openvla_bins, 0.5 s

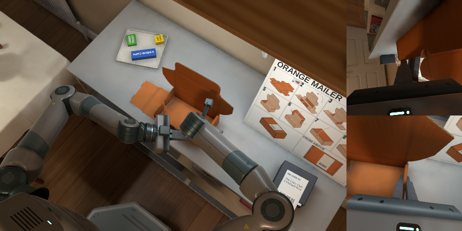R 144 50 1305, 31 7 95, 81 50 -30, 9. L 97 79 1241, 97 10 22, 1 -92 39, 0. Base. Camera 1263, -9 -39 -92

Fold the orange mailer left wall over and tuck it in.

127 128 127 128 128 128 12 58 92 133 135 100 168 1 128 128 128
